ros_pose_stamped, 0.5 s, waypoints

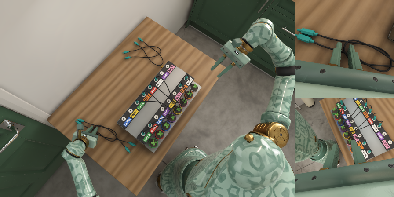R 444 -228 317, 1 71 -71, 100 -2 0, 30. L 646 335 16, 36 -54 -76, -83 -56 1, 16. Base. Camera 364 261 1030, 22 -24 -95, -63 -77 5
right_pose: {position: {x: 0.4440, y: -0.2284, z: 0.3173}, orientation: {x: -0.660, y: -0.646, z: -0.272, w: 0.268}}
right_gripper: {position: 0.0304}
left_pose: {position: {x: 0.6457, y: 0.3353, z: 0.0162}, orientation: {x: 0.829, y: -0.437, z: 0.306, w: 0.166}}
left_gripper: {position: 0.0165}
base: {forward: 0.0000, left: 0.0000, turn_left: 0.000}

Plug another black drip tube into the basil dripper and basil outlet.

right_pose: {position: {x: 0.4441, y: -0.2283, z: 0.3174}, orientation: {x: -0.660, y: -0.646, z: -0.272, w: 0.268}}
left_pose: {position: {x: 0.6452, y: 0.3352, z: 0.0145}, orientation: {x: 0.829, y: -0.437, z: 0.306, w: 0.166}}
left_gripper: {position: 0.0096}
